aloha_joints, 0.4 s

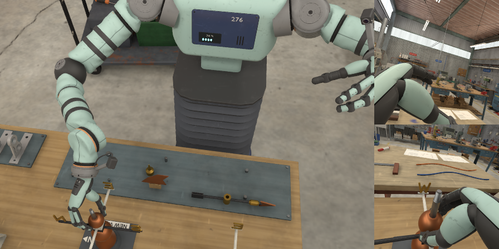R joints 45 51 -34 91 53 -68 104, 631 -259 155, 31 45 -84, 84 -55 2, 32, tips 13 15 105, 20 61 106, 5 59 105. L joints 55 77 -10 115 87 -43 93, 505 196 565, 34 -89 -29, -88 -20 -42, 81, tips 13 10 103, 18 -89 104, 3 -89 105. Torso joints 283. Base. Camera 943 23 997, -61 -9 -79, -15 99 0
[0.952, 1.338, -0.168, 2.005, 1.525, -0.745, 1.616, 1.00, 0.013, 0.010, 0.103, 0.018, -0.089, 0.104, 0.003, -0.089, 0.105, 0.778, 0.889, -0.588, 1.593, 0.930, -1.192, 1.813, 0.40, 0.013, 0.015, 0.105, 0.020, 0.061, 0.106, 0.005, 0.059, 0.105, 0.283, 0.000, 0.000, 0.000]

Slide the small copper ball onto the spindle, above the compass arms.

[0.951, 1.339, -0.168, 2.007, 1.525, -0.746, 1.618, 1.00, 0.013, 0.010, 0.103, 0.018, -0.089, 0.104, 0.003, -0.089, 0.105, 0.780, 0.914, -0.580, 1.606, 0.969, -1.188, 1.783, 0.49, 0.013, 0.011, 0.105, 0.020, 0.067, 0.106, 0.005, 0.065, 0.105, 0.283, 0.000, 0.000, 0.000]
